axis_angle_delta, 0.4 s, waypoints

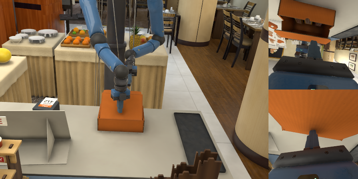R 593 -15 902, 7 -1 -100, -27 96 -3, 0. L 394 55 971, 84 -9 -54, 11 99 1, 0. Base. Camera 1836 -146 1643, -89 15 -44, 13 99 6

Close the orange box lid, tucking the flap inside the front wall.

right position: 0.0 -0.2 -0.6; rotation: -0.03 -0.38 -0.92 0.3
left position: 1.9 -4.5 0.3; rotation: 0.15 0.99 0.04 4.7
base: 0.0 0.0 0.0
